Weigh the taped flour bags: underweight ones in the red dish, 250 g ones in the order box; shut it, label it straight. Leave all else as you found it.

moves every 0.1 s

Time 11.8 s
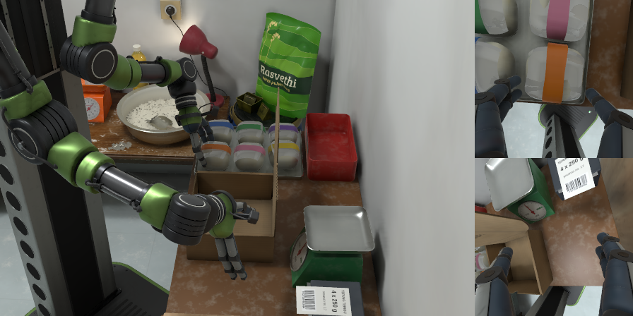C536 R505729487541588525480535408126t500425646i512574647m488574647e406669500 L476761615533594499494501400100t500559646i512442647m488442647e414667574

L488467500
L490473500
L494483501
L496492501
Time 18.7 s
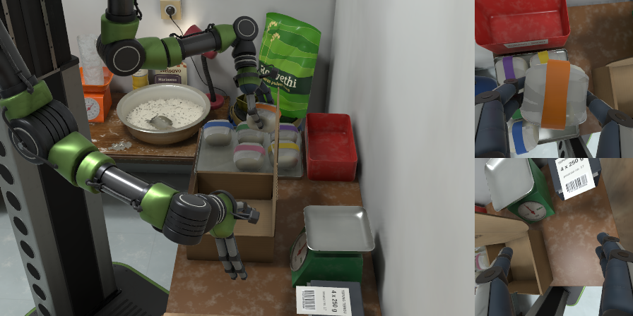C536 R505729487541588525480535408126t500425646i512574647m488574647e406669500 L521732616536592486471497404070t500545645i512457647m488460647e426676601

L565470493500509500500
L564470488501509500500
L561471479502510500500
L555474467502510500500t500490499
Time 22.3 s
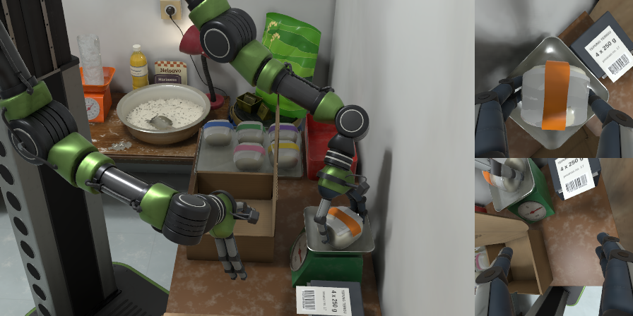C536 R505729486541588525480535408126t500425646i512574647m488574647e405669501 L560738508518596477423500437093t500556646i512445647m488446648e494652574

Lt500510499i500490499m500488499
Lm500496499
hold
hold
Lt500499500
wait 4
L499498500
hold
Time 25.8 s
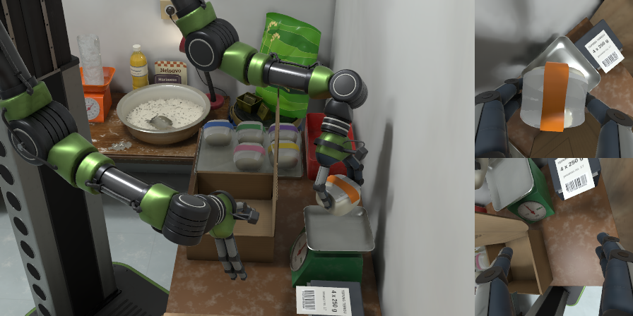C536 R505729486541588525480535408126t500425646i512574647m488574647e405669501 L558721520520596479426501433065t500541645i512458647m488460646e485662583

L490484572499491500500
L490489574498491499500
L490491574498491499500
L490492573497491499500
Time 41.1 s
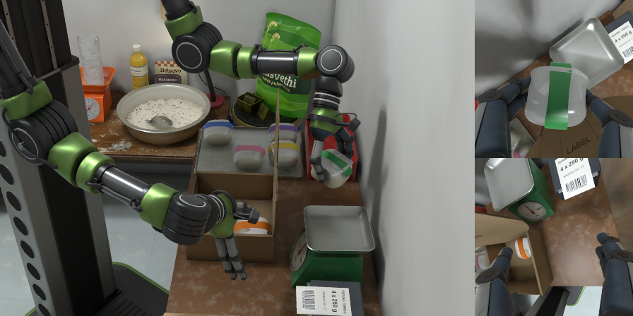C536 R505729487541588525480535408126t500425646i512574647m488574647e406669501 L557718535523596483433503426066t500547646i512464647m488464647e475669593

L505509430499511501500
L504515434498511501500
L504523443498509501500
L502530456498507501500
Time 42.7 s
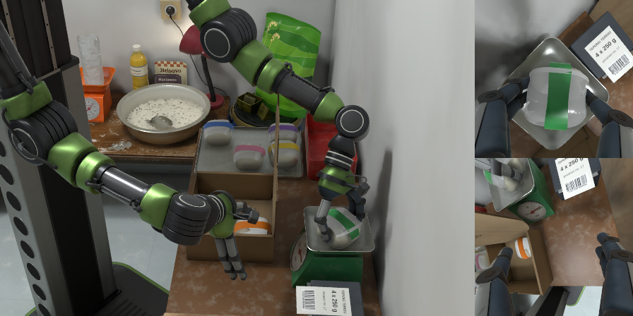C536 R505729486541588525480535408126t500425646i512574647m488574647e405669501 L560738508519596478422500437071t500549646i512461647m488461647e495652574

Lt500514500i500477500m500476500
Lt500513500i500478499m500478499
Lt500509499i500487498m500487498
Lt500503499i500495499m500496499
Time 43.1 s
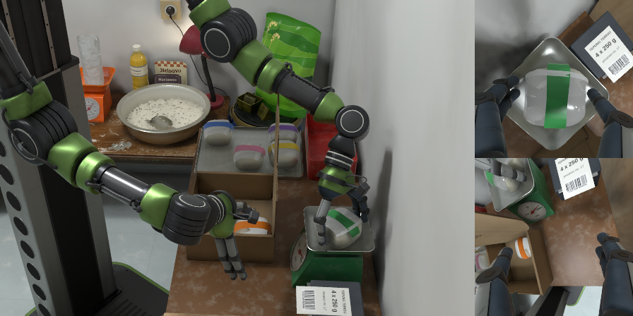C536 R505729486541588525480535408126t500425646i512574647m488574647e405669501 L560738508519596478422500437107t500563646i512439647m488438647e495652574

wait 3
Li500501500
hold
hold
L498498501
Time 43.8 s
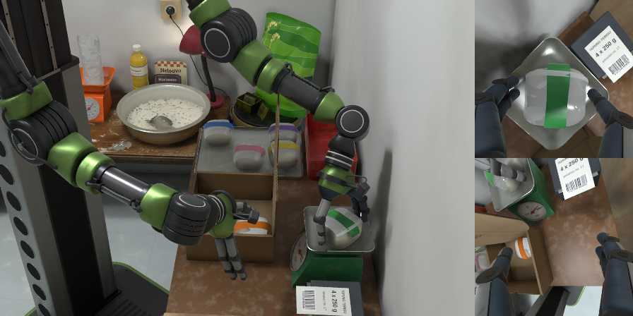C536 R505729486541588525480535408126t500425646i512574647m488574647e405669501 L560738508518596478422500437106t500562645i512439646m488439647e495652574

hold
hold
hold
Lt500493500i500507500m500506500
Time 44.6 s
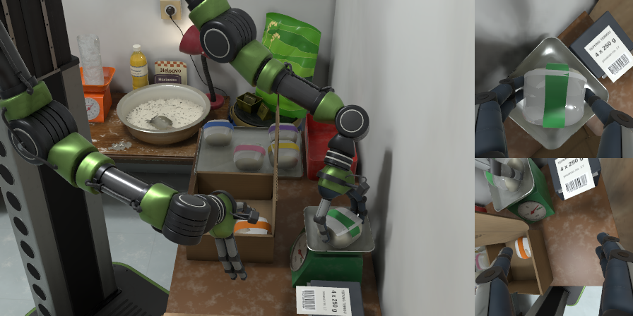C536 R505729486541588525480535408126t500425646i512574647m488574647e405669501 L560737508518596478422500437081t500550645i512452646m488451647e494652574

Lt500487500i500512500m500512500
Lt500487500i500512500m500512500
Lt500501500i500502500m500512500
Lt500499500m500502500
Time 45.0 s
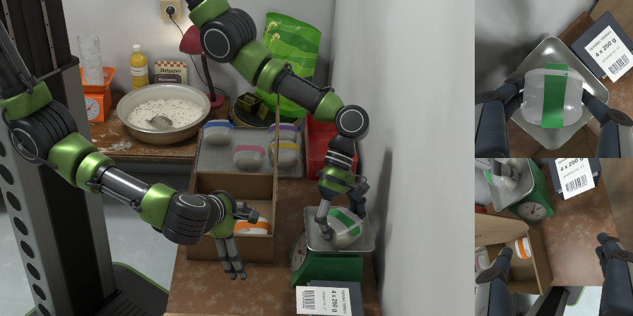C536 R505729487541588525480535408126t500425646i512574647m488574647e405669501 L560737508519596478422500437068t500544646i512458647m488458647e494652574

Lt500495500i500503500m500502500
Lt500488499i500507499m500505499
Lt500486499i500509499m500508499
L498495501
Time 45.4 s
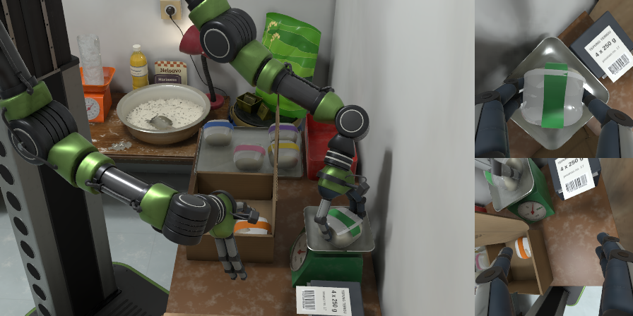C536 R505729486541588525480535408126t500425646i512574647m488574647e405669501 L560737508519596478422500437068t500543645i512458646m488458647e494652574

L499484501t500489499
L500471504t500489499i500508500m500508499
L501455511500498500500
L502449523500496501500i500509500
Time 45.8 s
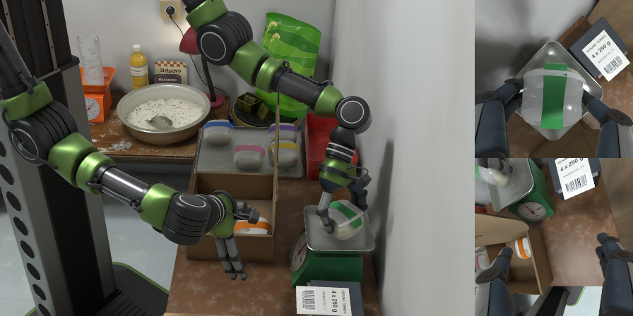C536 R505729486541588525480535408126t500425646i512574647m488574647e405669501 L560731509519596478423500437065t500541645i512459646m488459647e491655577

L503456540500492501500m500508499
L505469556499488501500
L506484566499486501500
L506493570498485501500
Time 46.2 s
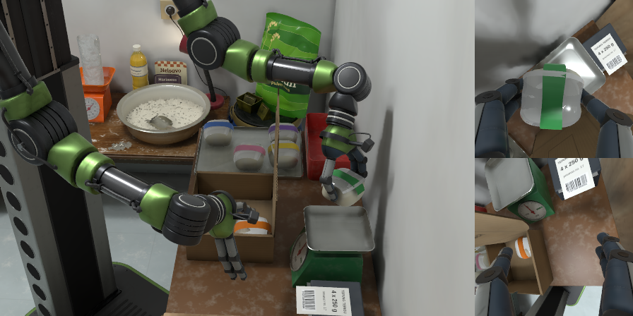C536 R505729486541588525480535408126t500425646i512574647m488574647e405669501 L562719524520596479430499428065t500541645i512459647m488459647e485663586

L505501571498484501500
L504506572497484500500
L503510572497483499500
L501512571497483499500
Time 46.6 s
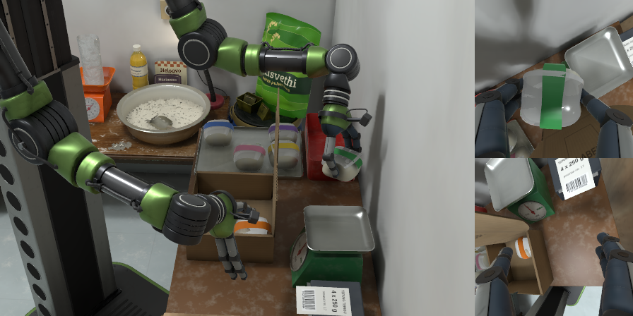C536 R505729487541588525480535408126t500425646i512574647m488574647e405669501 L564720547523595480444496417065t500541645i512459647m488459647e477669597

L501514570497483498500
L500516570497483498500
L500517570497483498500
L500518570496483499500
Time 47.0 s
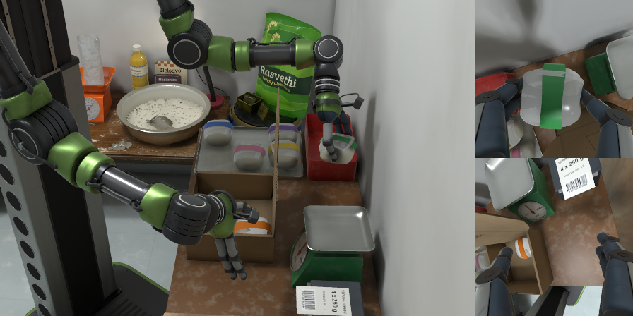C536 R505729487541588525480535408126t500425646i512574647m488574647e406669500 L564726570529594481460493408065t500541645i512459647m488459647e469672605

L500518569496483499500
L500518569497483499500
L499519569497483499500
L500520568497483499500
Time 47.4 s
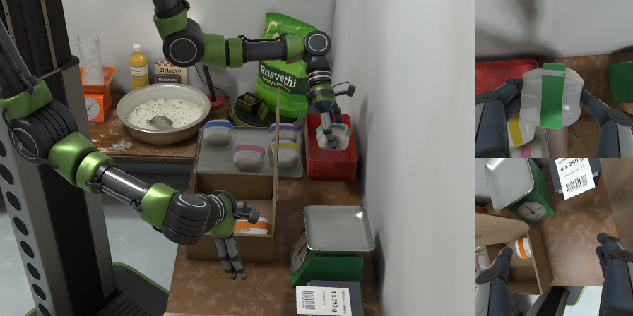C536 R505729487541588525480535408126t500425646i512574647m488574647e406669500 L565732592533593482478489403065t500541645i512459647m488459647e465674611

L500526563497484499500
L502533554498486499500
L503543539499490499500
L504548524
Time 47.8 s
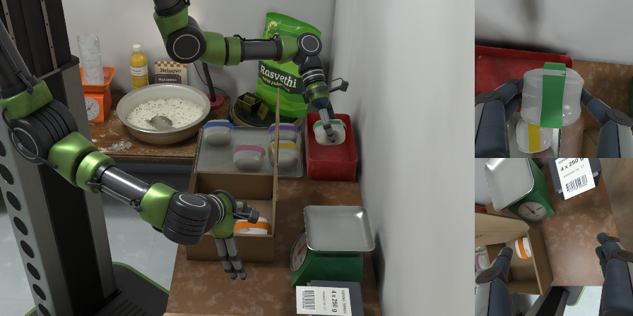C536 R505729487541588525480535408126t500425646i512574647m488574647e406669500 L566742610536592485494486401065t500541645i512459647m488459647e465673615

L504549512500497499500
L503544505
L502538502
L501531500
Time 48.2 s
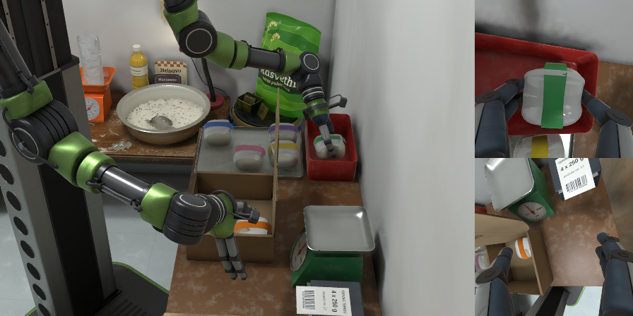C536 R505729487541588525480535408126t500425646i512574647m488574647e406669500 L568758614537592485496486401065t500541645i512459647m488459647e473671618

L500527500
L499522499
L499513500
hold
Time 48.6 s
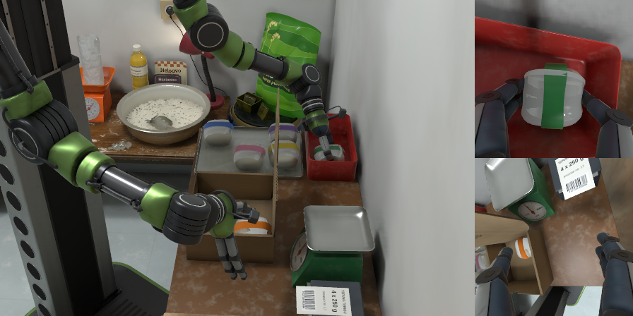C536 R505729487541588525480535408126t500425646i512574647m488574647e406669500 L568766614537592485496486401065t500541645i512460647m488459647e480668620

hold
hold
Lt500489499
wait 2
L499499500i500508499m500508499
Lt500493500i500505500m500505500
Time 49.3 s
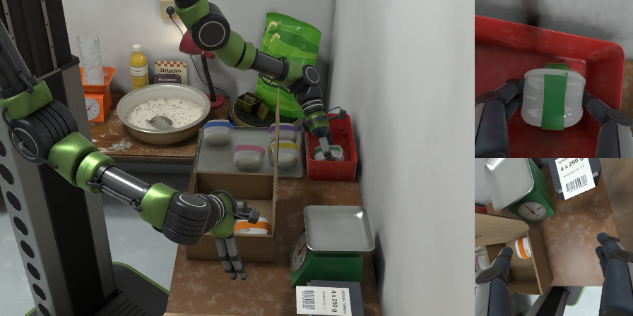C536 R505729487541588525480535408126t500425646i512574647m488574647e406669500 L568767614537592486496486401064t500541645i512460647m488459646e480667620

L499499499t500503500i500496500m500497500
Lt500512500i500488500m500489500
Lt500513500i500487500m500488500
Lt500510500i500489500m500489500
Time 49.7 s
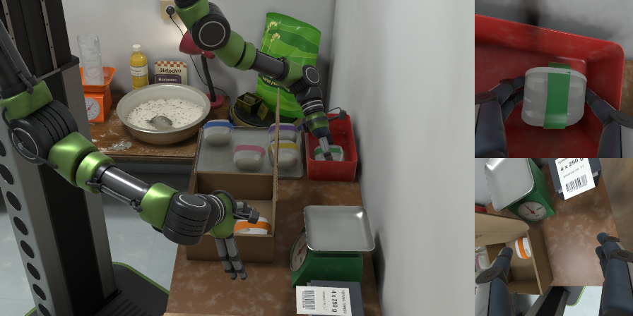C536 R505729487541588525480535408126t500425646i512574647m488574647e406669500 L568767613537592486496486401087t500553646i512448647m488449647e480667620

Lt500507500i500495500m500495500
Lt500503500
Lt500499500i500501500
hold
hold
L499498500
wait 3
L498498500
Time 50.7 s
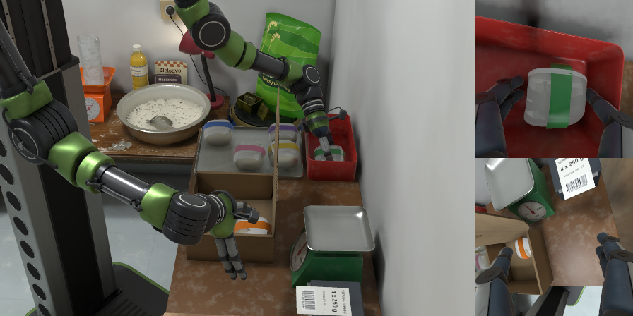C536 R505729487541588525480535408126t500425646i512574647m488574647e406669500 L568766613537592486496486401093t500556646i512446647m488446647e480667620

hold
L498491500
L499481500
L497467500
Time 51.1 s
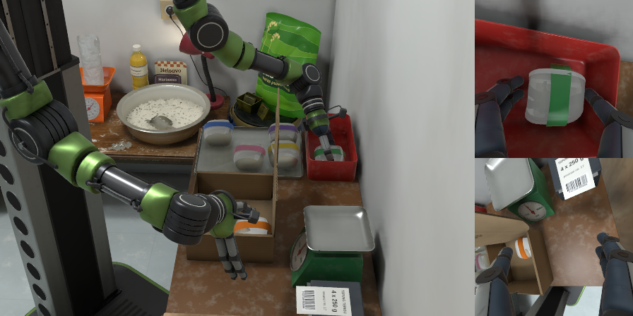C536 R505729487541588525480535408126t500425646i512574647m488574647e406669500 L568764614537592486496486401093t500556646i512446647m488446647e478668619

L494454501
L481450502500501500500
L465454504501501500500
L448468503501502500500
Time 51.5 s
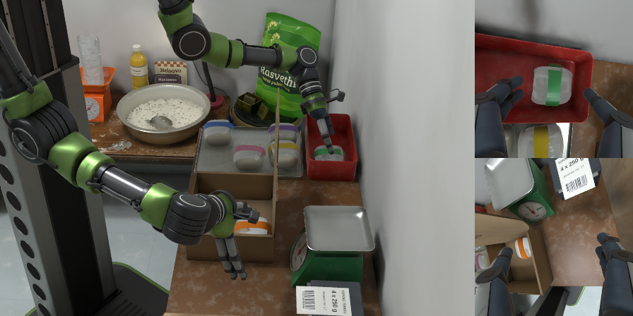C536 R505729487541588525480535408126t500425646i512574647m488574647e406669500 L564750614537592486496486401093t500555646i512446647m488446647e465673616

L438482503502503499500
L432493502502503499500
L430498502502503499500
L430501502502503499500
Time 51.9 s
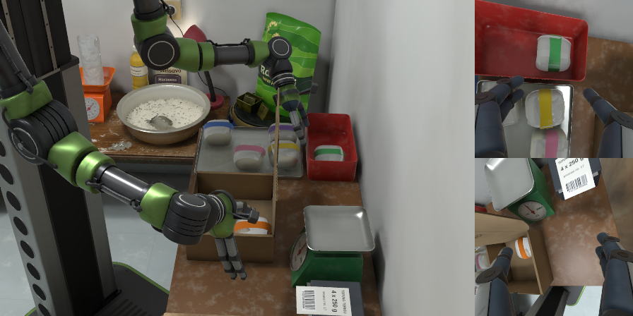C536 R505729487541588525480535408126t500425646i512574647m488574647e406669500 L544746615538592487493489401093t500555646i512446647m488446647e445677610

L430502501502503499500
L431502501502503498500
L431502501503502498500
L434505500503502498500
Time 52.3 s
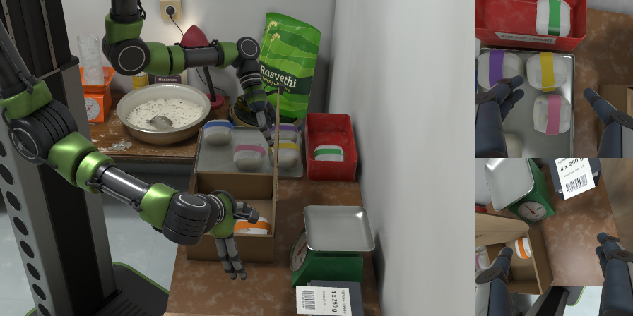C536 R505729487541588525480535408126t500425646i512574647m488574647e406669500 L522747616539591488489491401093t500555646i512446647m488446647e427676602

L438509499503501498500
L451515499502501498500
L467519499
L483517499501500499500
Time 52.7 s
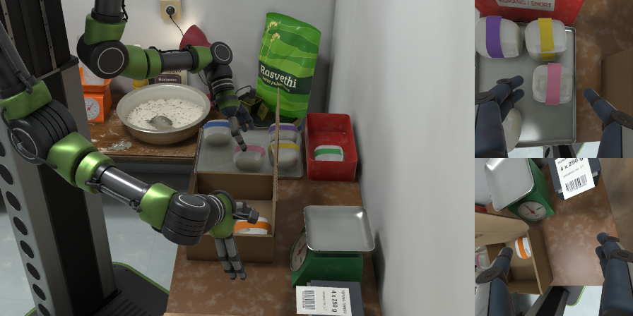C536 R504729486541588525480535408126t500425646i512574647m488574647e406669500 L505750615541590489488494401093t500555646i512446647m488446647e417673592

L493511500501500500500
L497504501
hold
hold
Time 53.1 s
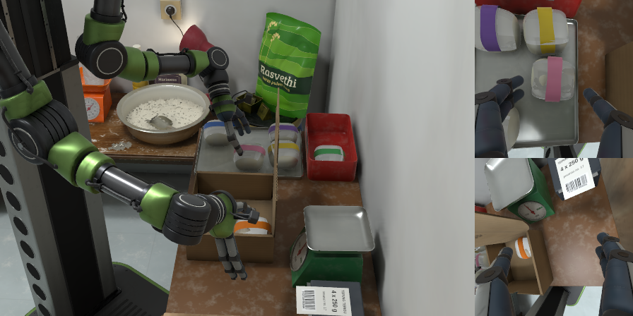C536 R505729487541588525480535408126t500425646i512574647m488574647e406669500 L503753615541591490488495401093t500555646i512446647m488446647e417673591

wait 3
L500500501
L501501501
hold
L500500500
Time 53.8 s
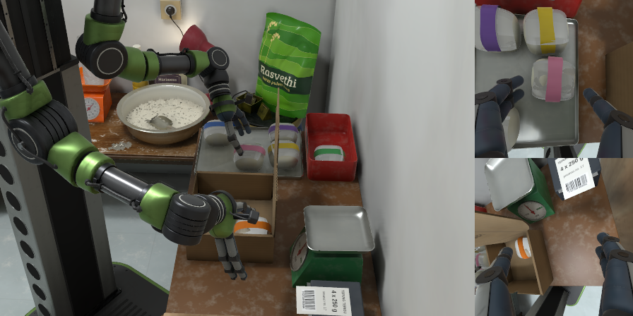C536 R505729486541588525480535408126t500425646i512574647m488574647e406669500 L504753615541591490488495401093t500555646i512446647m488446647e417673592

hold
hold
L502508499500499500500t500504500i500496500m500496500
L506518498500498500500
L510526497m500497500
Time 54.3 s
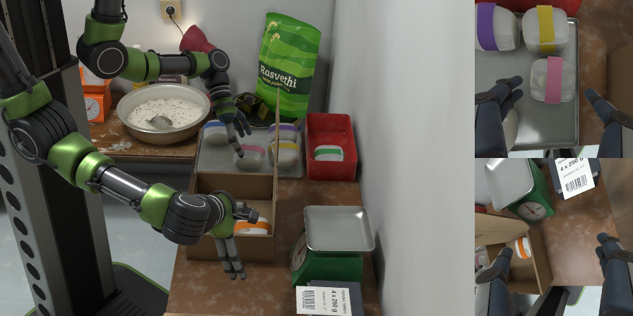C536 R505729486541588525480535408126t500425646i512574647m488574647e406669500 L504756615541591491489495401097t500558646i512443647m488443647e417673593

L512528497500498500500
L512526498
L510523498
L506515499
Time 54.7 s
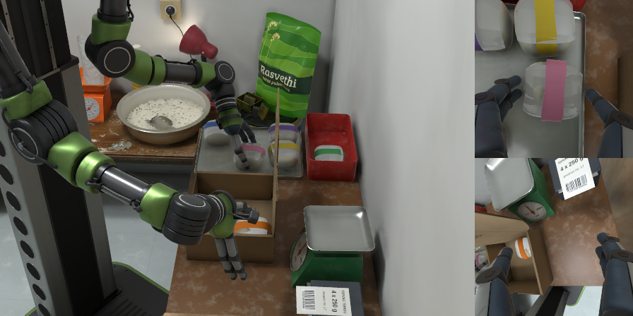C536 R505729487541588525480535408126t500425646i512574647m488574647e406669500 L508764614541591491491495401100t500559646i512442647m488442647e421675597

hold
L500502500
hold
hold
Lt500496500i500503500m500504500
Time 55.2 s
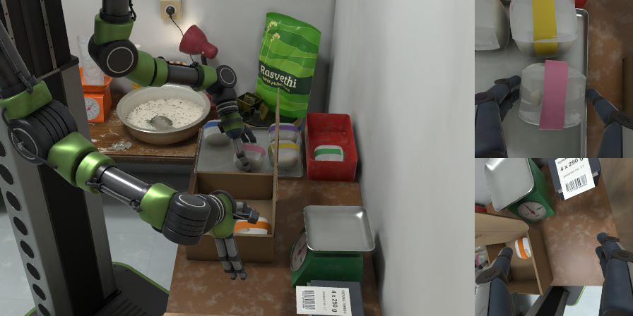C536 R505729486541588525480535408126t500425646i512574647m488574647e406669500 L509766614541591491491495401100t500559646i512442647m488442647e423675598

Lt500488500i500511500m500512500
hold
Lt500489500i500511500m500512500
Lt500499500i500511500m500512500
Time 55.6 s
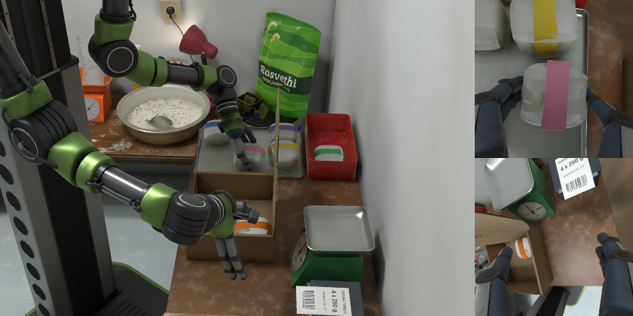C536 R505729487541588525480535408126t500425646i512574647m488574647e406669500 L509767614541591491491495401084t500551645i512449647m488450647e423675598

Lt500501500i500512500m500512500
Li500512500m500499500
Lt500499500i500511500
Li500500499m500501500
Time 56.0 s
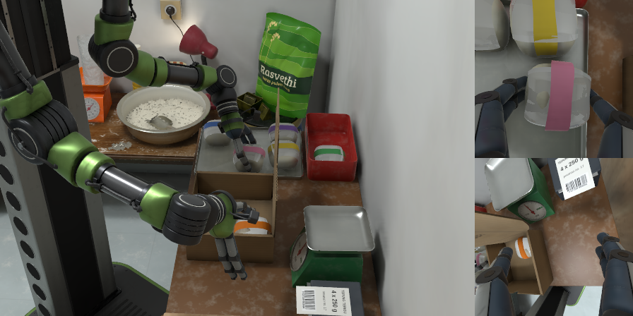C536 R505729487541588525480535408126t500425646i512574647m488574647e406669500 L509767614541591491491495401084t500555645i512455647m488452647e423675598

Lt500494501i500502500m500505500
Lt500490501i500505500m500509500
Lt500488501i500509500m500509500
L499497500
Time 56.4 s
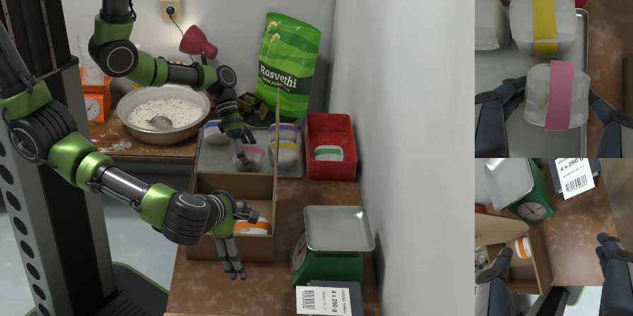C536 R505729486541588525480535408126t500425646i512574647m488574647e406669500 L509767614541591491491495401079t500552646i512455647m488455647e423675598

L499487501t500490500m500508499
L500474501t500490500i500508499m500508499
L504456503499501499500i500509499m500508499
L509442504498502499500t500490500i500509499m500509500
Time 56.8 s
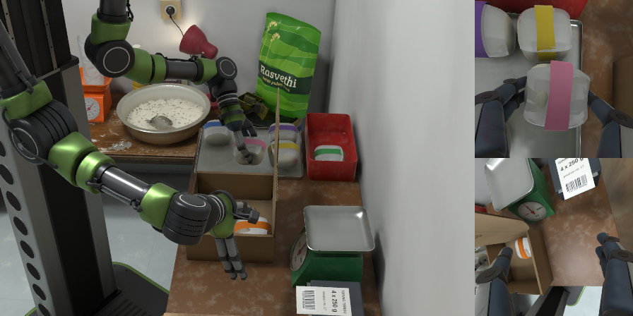C536 R505729487541588525480535408126t500425646i512574647m488574647e406669500 L510758614542590491490494401076t500549646i512456647m488457646e420674597

L519436505498505500500
L529437504498507500500i500509500m500509500
L542442503499509501500t500490499i500509499m500509499
L550448501499510501500i500509499
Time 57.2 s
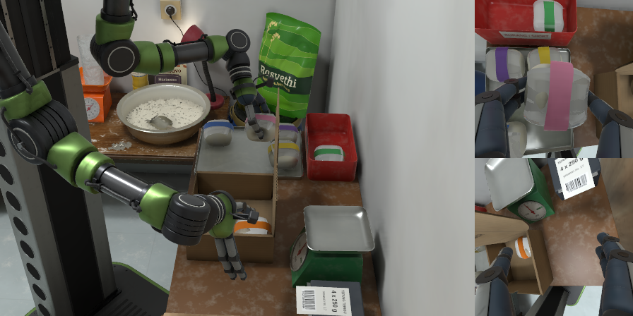C536 R504729486541588525480535408126t500425646i512574647m488574647e406669500 L520738615540591486483493402072t500547645i512458647m488458647e423675599

L556452498500511501500i500509499m500509499
L557454495501512501500t500490500i500510499m500509499
L556455488502512501500m500509499
L554457479503512501500i500510499m500509499
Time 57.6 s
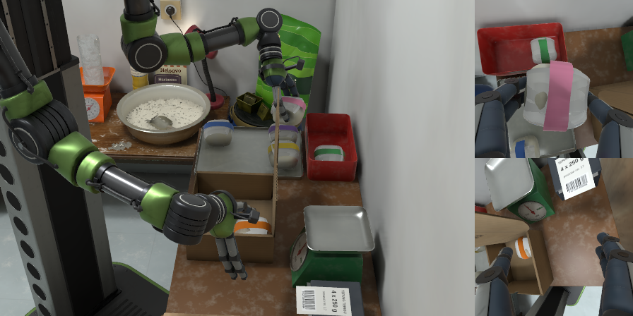C536 R505729487541588525480535408126t500425646i512574647m488574647e406669500 L538724613537591483471494405070t500546645i512458647m488459647e440677608

L547463464503513501500i500511499m500509499
L540471451503513501500
L528480439503512501500m500509499
L519487432503511501500t500490499
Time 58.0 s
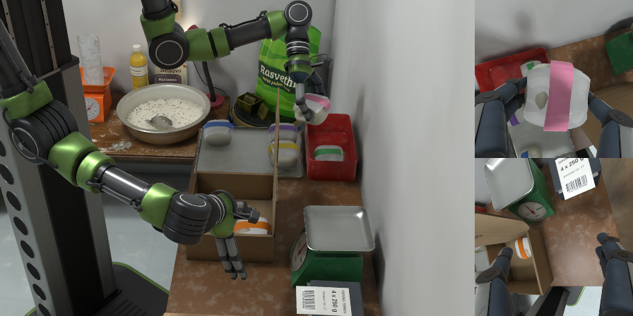C536 R505729487541588525480535408126t500425646i512574647m488574647e406669500 L552716598533593482458497409069t500546645i512459647m488461646e455676611

L510493428503511501500
L506497427503511501500
L505498427503511501500m500509499
L505499427503510501500i500511499
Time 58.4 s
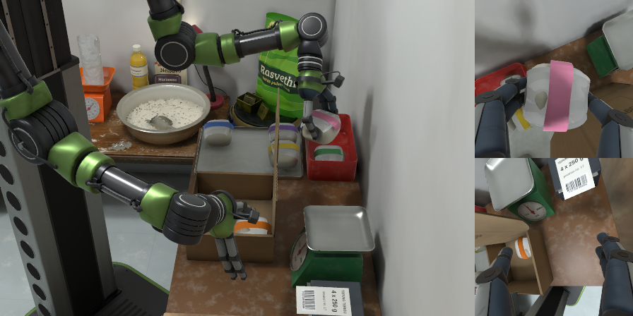C536 R505729487541588525480535408126t500425646i512574647m488574647e406669500 L555715574529594482447500415067t500545645i512459647m488461646e461675607

L505500427502510501500
L504500426502510501500
L504502426502510502500t500490500m500509499
L504502427502511502500
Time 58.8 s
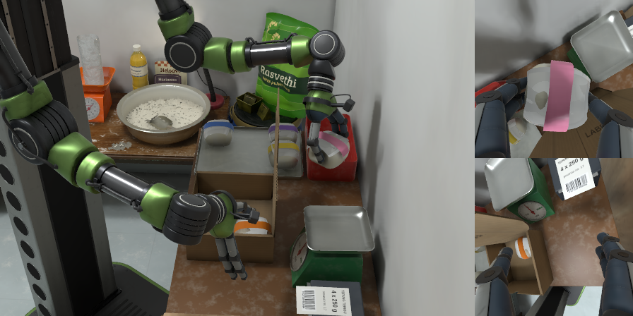C536 R505729487541588525480535408126t500425646i512574647m488574647e406669501 L557716550525595482438502421067t500545645i512460647m488461646e469672600

L504504427501511502500
L504506427501511501500
L504508428500510501500
L503511430500510501500
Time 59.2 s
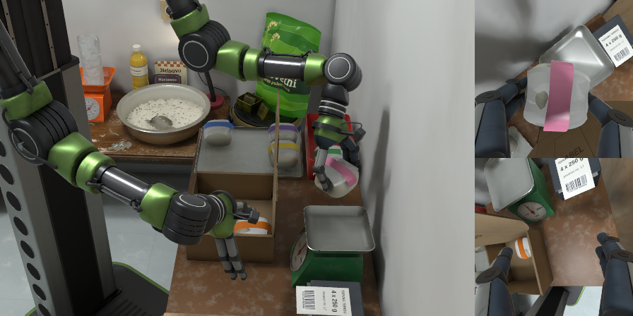C536 R505729487541588525480535408126t500425646i512574647m488574647e405669501 L559719527521596481429501429067t500545645i512460647m488461646e480666590

L503518437499509501500
L502526446498508500500
L501533462498506500500
L499536477
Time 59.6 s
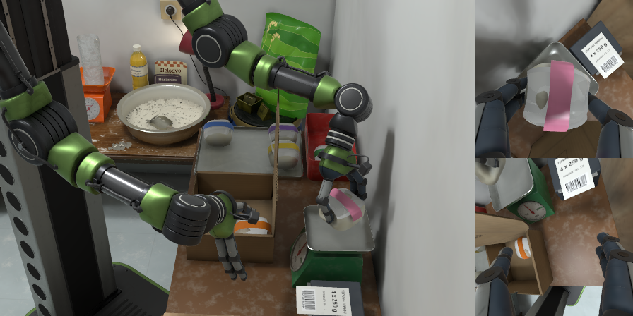C536 R505729486541588525480535408126t500425646i512574647m488574647e405669501 L560728510518596478423500436067t500545645i512460647m488461646e489657578

L499534490
L498529497
L498518500
L498509501
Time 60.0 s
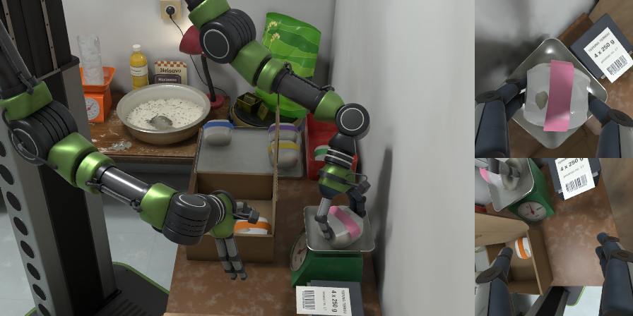C536 R505729487541588525480535408126t500425646i512574647m488574647e405669501 L560737508518596477423500436067t500545645i512460647m488461646e494652575

hold
hold
hold
hold
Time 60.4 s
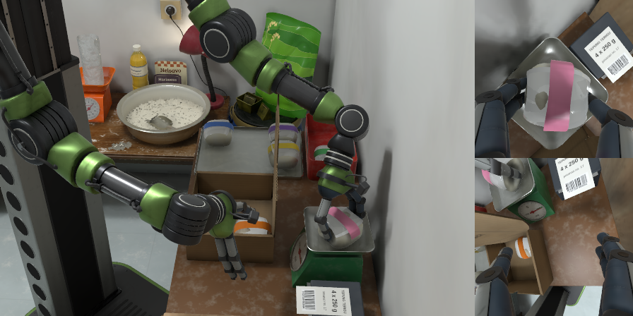C536 R505729487541588525480535408126t500425646i512574647m488574647e405669501 L560737508518596477423500436066t500545645i512460647m488461646e494652574

L499499501t500491499i500509499m500508499
Lt500499501i500500501m500499501
Lt500511501i500486501m500485501
Lt500516500i500480500m500479500
